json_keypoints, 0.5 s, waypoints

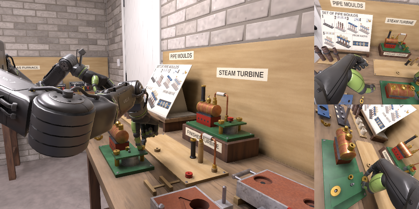R 504 -119 919, 0 0 -100, 70 72 0, 7, tips 15 31 125, 16 62 126, 6 45 70, -10 41 63, -21 39 56. L 458 188 1058, 23 -60 -77, -93 -36 0, 62, tips 15 -8 124, 21 -85 125, 4 -86 126, -13 -86 122, -28 -88 109. Camera 252 -819 1196, 40 90 -18, 91 -41 -1
{"right": {"points": [504.0, -119.2, 1039.0, 494.7, -128.5, 919.0, 513.5, -109.2, 919.1], "thumb": [14.9, 31.2, 124.7], "index": [15.8, 61.6, 125.9], "middle": [6.2, 44.7, 69.8], "ring": [-9.7, 40.6, 62.6], "little": [-21.0, 39.3, 56.3]}, "left": {"points": [430.3, 260.6, 1149.8, 419.2, 173.8, 1058.0, 495.9, 203.1, 1057.8], "thumb": [14.8, -8.0, 124.5], "index": [21.2, -84.5, 124.9], "middle": [4.4, -85.6, 125.7], "ring": [-12.6, -85.6, 122.0], "little": [-27.6, -87.9, 109.3]}}

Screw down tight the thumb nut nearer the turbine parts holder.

{"right": {"points": [503.5, -119.1, 1039.1, 492.3, -130.4, 919.1, 514.8, -107.2, 919.2], "thumb": [5.6, 28.3, 124.7], "index": [25.2, 64.4, 125.8], "middle": [6.2, 44.6, 69.0], "ring": [-9.8, 40.6, 62.5], "little": [-20.6, 39.3, 56.4]}, "left": {"points": [429.9, 260.8, 1149.9, 418.8, 174.0, 1058.1, 495.6, 203.2, 1057.9], "thumb": [14.9, -7.7, 124.5], "index": [21.2, -84.7, 124.9], "middle": [4.5, -86.4, 125.8], "ring": [-12.5, -86.5, 121.9], "little": [-27.5, -87.3, 109.4]}}
